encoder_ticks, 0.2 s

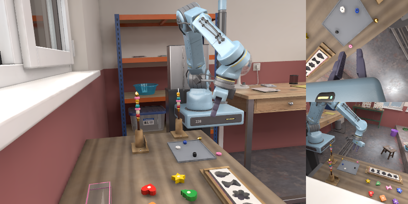R joints 32 40 37 97 -64 77 -61, 559 -121 144, -14 -25 -96, -89 47 1, 28. Torso joints 497. Camera 1278 -432 330, -97 13 -19, 14 99 -4
2413,2506,2466,3154,1321,2923,1357,28,497

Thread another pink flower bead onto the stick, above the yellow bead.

2353,2562,2429,3157,1229,2873,1334,28,497
